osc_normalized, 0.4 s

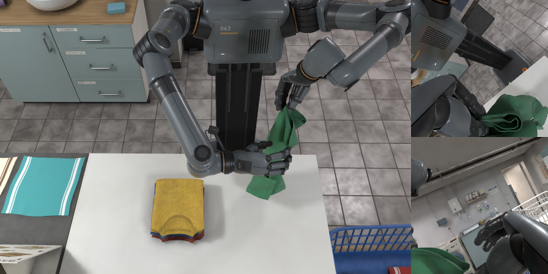R 585 66 386, -61 73 -31, 67 69 28, 46, tips 17 16 123, 26 78 125, 6 79 124, -15 79 121. L 479 103 433, 39 -28 -88, 92 16 36, 0, tips 15 -38 124, 24 -52 125, 6 -53 125, -13 -48 121. Base. Camera 1223 -101 1284, -60 -3 -80, -1 100 -3

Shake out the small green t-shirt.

[-0.122, 0.155, -0.067, 0.000, 0.000, 0.000, 0.03, 0.000, 0.000, 0.000, 0.000, 0.000, 0.000, 0.000, 0.000, 0.000, 0.000, 0.000, 0.000, 0.000, 0.000, 0.000, 0.000, 0.000, 0.000, 1.00, 0.000, 0.000, 0.000, 0.000, 0.000, 0.000, 0.000, 0.000, 0.000, 0.000, 0.000, 0.000, 0.000, 0.000, 0.000]
